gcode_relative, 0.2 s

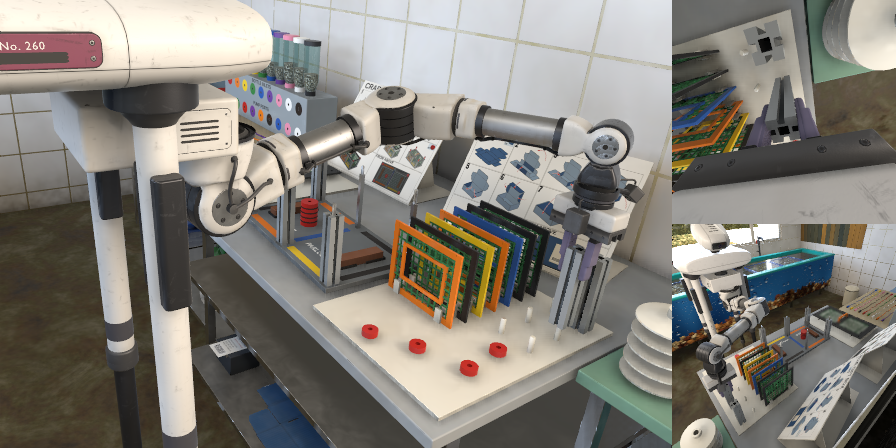R 769 -310 956, -1 0 -100, 1 -100 0, 30. Base. Camera -85 -803 1405, 53 75 -41, 83 -55 6

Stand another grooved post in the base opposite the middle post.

G91 G1 X0.3 Y3.2 Z45.2 A0.0 B0.0 C0.0 S0.0
